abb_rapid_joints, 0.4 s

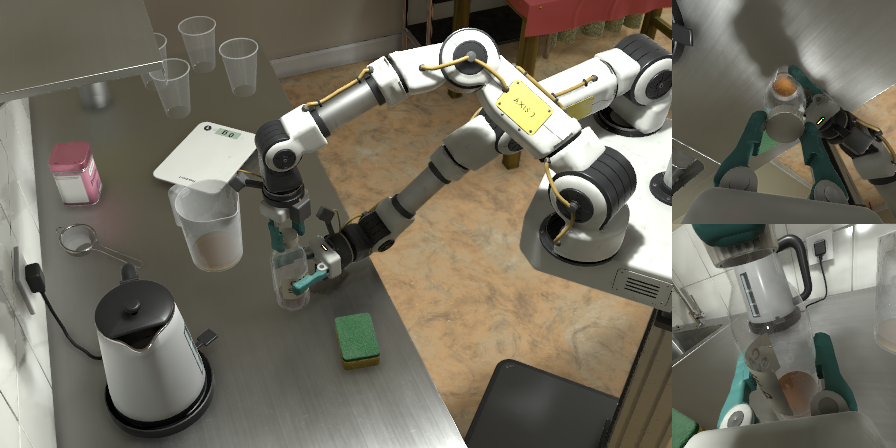R joints -50 91 -10 45 -13 -49 -161, 519 353 981, 50 87 0, 87 -50 0, 60. L joints -14 52 -54 82 -137 -67 -57, 514 351 1080, 0 0 -100, -20 -98 0, 36. Torso joints 770. Camera -25 1148 2018, 35 -63 -69, -89 -46 -4
T_ROB_R: MoveAbsJ [-49.7,90.9,-10.0,45.4,-13.2,-48.9,-161.1], vmax, fine, tool0;
T_ROB_R: g_MoveTo 60.2;
T_ROB_L: MoveAbsJ [-14.1,52.0,-53.7,82.3,-136.8,-67.5,-57.2], vmax, fine, tool0;
T_ROB_L: g_MoveTo 35.7;
Set_torso [770.5];

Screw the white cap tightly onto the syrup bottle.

T_ROB_R: MoveAbsJ [-49.7,91.1,-10.0,45.1,-13.3,-48.8,-161.1], vmax, fine, tool0;
T_ROB_R: g_MoveTo 51.0;
T_ROB_L: MoveAbsJ [-8.6,48.3,-44.6,81.5,-144.4,-64.4,-104.8], vmax, fine, tool0;
T_ROB_L: g_MoveTo 26.0;
